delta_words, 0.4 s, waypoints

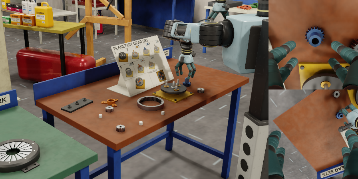R 499 359 1948, 0 100 0, -96 0 -27, 112, tips 19 -66 131, 19 66 131, -19 66 131, -19 -66 131. L 315 650 1894, 1 100 0, 72 0 -69, 62, tips 19 39 131, 19 -39 131, -19 -39 131, -19 39 131. Base. Camera 723, 0 37 93, 100 -1 0

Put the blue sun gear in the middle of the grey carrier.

R right 0 tipaway 0 L right 2 down 28 near 4 close 37t500479500i500519500m500520500r500481500 B500500500
